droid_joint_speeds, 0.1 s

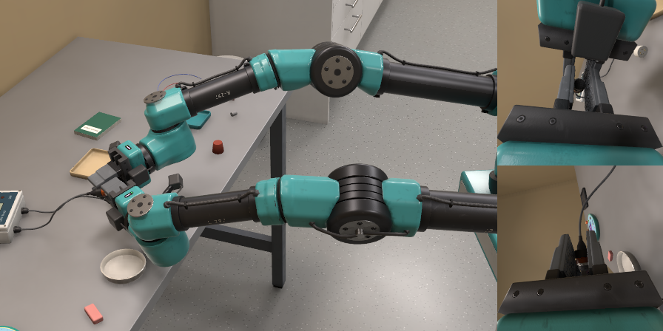R joints -4 72 36 77 25 165, 971 -51 115, 80 57 -18, -13 -13 -98, 20. L joints -5 78 28 85 47 -10, 939 -31 116, 58 -82 3, -12 -12 -98, 17. Camera 690 1165 1000, -2 -82 -57, -100 4 -3

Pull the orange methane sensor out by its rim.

[0.00, 0.01, -0.01, -0.02, 0.00, 0.02, 1.00, 0.01, -0.21, 0.48, 0.25, 0.00, -0.37, 1.00]
